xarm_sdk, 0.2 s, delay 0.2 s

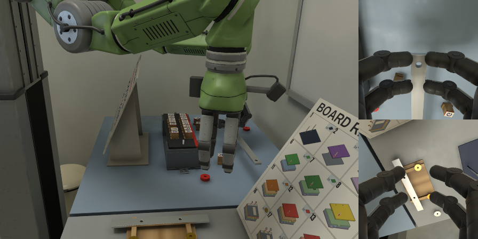R 377 -442 196, 0 0 -100, -34 -94 0, 28, tips 18 -22 147, 18 21 147, -18 22 147, -18 -22 147. L 510 -40 82, 1 0 -100, 100 3 1, 12, tips 19 14 130, 18 -14 130, -18 -14 130, -18 14 130. Base. Camera 259 -884 434, 11 93 -36, 99 -11 2
right.set_servo_cartesian([377.5, -442.3, 195.6, 179.8, 0.1, -20.1])
right.set_gripper_position(187)
right.move_thumb(18.4, -22.3, 146.5)
right.move_index(18.4, 21.5, 146.7)
right.move_middle(-18.4, 22.1, 146.6)
right.move_ring(-18.4, -22.0, 146.5)
left.set_servo_cartesian([510.4, -39.9, 81.5, 179.4, 0.1, 91.6])
left.set_gripper_position(78)
left.move_thumb(19.1, 13.9, 129.7)
left.move_index(18.4, -13.6, 129.8)
left.move_middle(-18.4, -13.6, 129.9)
left.move_ring(-18.4, 14.1, 130.2)
base.move(0.0, 0.0, 0.0)

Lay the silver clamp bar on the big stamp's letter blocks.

right.set_servo_cartesian([377.3, -442.4, 195.6, 179.8, 0.0, -20.1])
right.set_gripper_position(186)
right.move_thumb(18.4, -21.5, 146.5)
right.move_index(18.4, 21.6, 146.6)
right.move_middle(-18.4, 22.2, 146.6)
right.move_ring(-18.4, -22.1, 146.5)
left.set_servo_cartesian([453.6, -68.8, 117.9, 180.2, -0.5, 125.8])
left.set_gripper_position(0)
left.move_thumb(18.7, -0.3, 120.4)
left.move_index(18.4, 9.7, 113.4)
left.move_middle(-18.4, 9.6, 113.4)
left.move_ring(-18.4, -10.4, 113.4)
base.move(-0.1, 0.0, 0.0)
